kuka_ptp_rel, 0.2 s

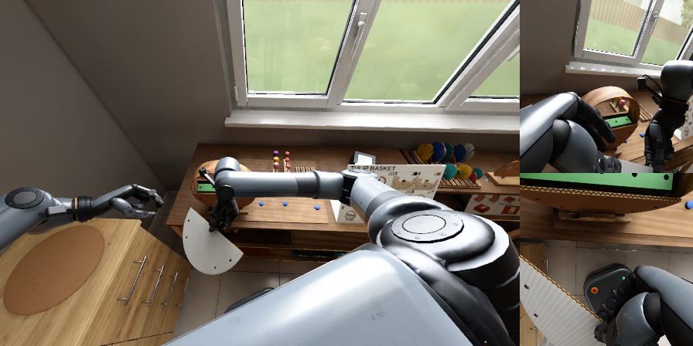R joints 38 39 -59 115 71 -86 134, 393 29 243, -46 71 -53, 19 -51 -84, 0, tips 16 38 123, 24 54 124, 6 53 124, -14 43 56. L joints 22 80 -33 114 133 -46 -6, 464 169 357, -42 -65 -63, -84 54 0, 18, tips 17 -29 124, 25 -64 125, 6 -64 124, -13 -40 67. Torso joints 810. Base. Head -22 51. Camera 121 -29 820, 59 -24 -77, -38 -93 0

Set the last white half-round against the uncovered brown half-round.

R: PTP_REL {A1 4.97, A2 -0.92, A3 -4.76, A4 -0.45, A5 -7.46, A6 -3.01, A7 -2.28}
L: GRIP(18.1)
